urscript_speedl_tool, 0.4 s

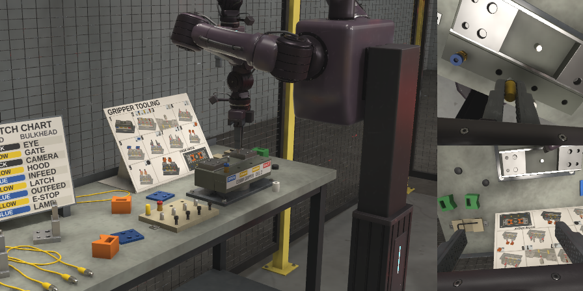R 40 257 2106, 0 100 0, -62 0 -79, 110. L 72 501 1924, 0 100 -1, 29 1 96, 13. Base. Camera 657, 0 25 97, 100 -1 0

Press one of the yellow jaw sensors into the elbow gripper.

speedl(in_tool([0.000, -0.003, 0.000, 0.00, 0.00, 0.00]), a=5) # right
rq_move(0) # right
speedl(in_tool([-0.071, 0.106, 0.067, -0.01, 0.00, 0.25]), a=5) # left
rq_move(254) # left
set_base([0.000, 0.000, 0.000])
